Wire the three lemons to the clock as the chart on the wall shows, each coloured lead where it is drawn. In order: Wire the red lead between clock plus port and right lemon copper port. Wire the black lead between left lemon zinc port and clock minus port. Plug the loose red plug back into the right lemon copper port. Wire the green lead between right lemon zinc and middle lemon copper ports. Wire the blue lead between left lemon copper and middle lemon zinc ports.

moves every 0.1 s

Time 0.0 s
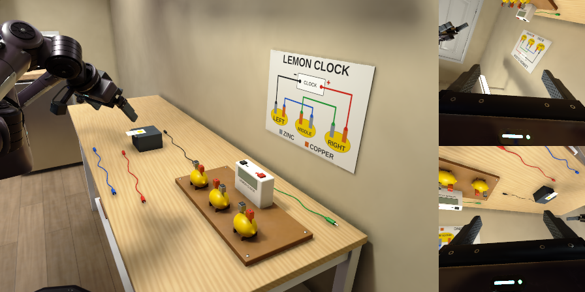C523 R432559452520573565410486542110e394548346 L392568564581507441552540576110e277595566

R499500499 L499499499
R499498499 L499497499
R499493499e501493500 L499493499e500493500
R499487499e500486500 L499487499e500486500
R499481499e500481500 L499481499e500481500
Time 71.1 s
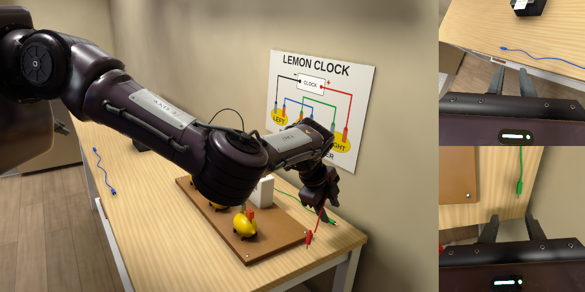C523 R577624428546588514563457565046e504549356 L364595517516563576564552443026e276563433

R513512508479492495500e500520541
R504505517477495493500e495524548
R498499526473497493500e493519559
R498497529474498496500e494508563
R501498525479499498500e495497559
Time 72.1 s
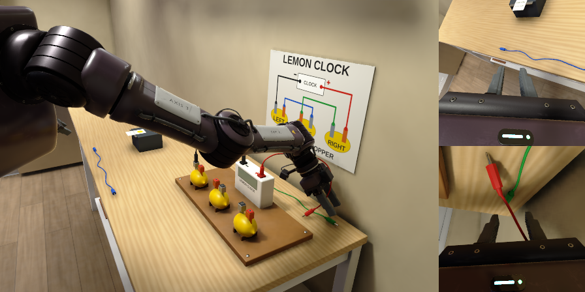C523 R584629442553578466553500585046e501556397 L364595517515563576564552444026e275562433

R498499500
hold
hold
hold
R497497499
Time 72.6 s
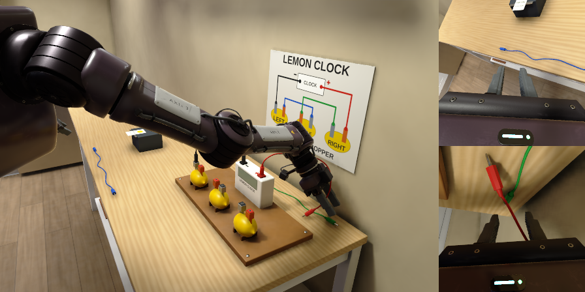C523 R584630442554578467553500585046e501556397 L364595517515563576564552444026e276562433

hold
hold
hold
hold
R495497499
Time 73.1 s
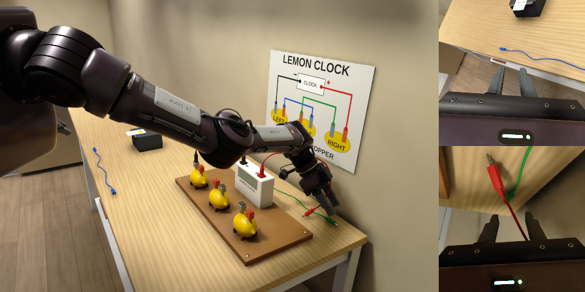C523 R583629442554578467553500585046e501556397 L364595517515563576564552444026e276562433

R490494499
R486491499
R484490499
R483489498
R483489497
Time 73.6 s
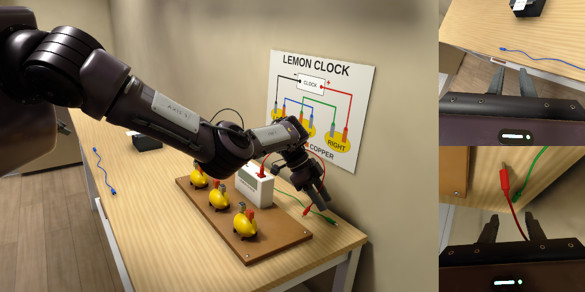C523 R577625442554578467553500585046e501559391 L364595517515563576564552444026e276562433

R482489493
R482489488
R482489482
R483489479
R486487477
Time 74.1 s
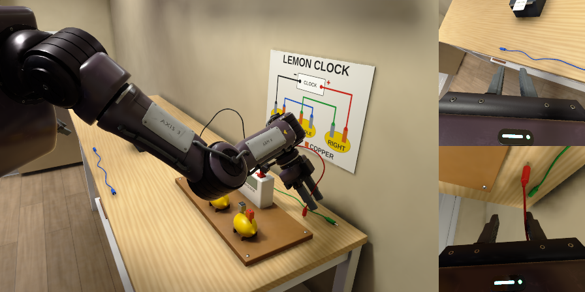C523 R567620435554578467553499585046e497566382 L364595517515563576564552444026e276562433

R488486477
R492487479e484517490
R496488483
R497491488
R498494492
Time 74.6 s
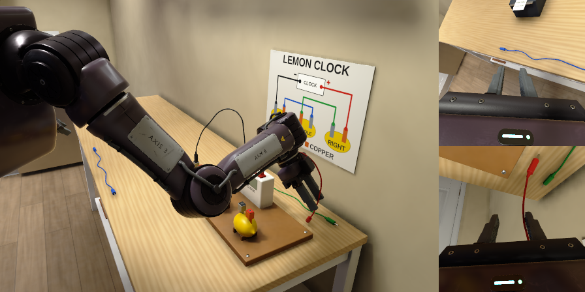C523 R564613425554578467553500585046e490574377 L364595517515563576564552444026e276563433

R499496495
hold
hold
hold
hold
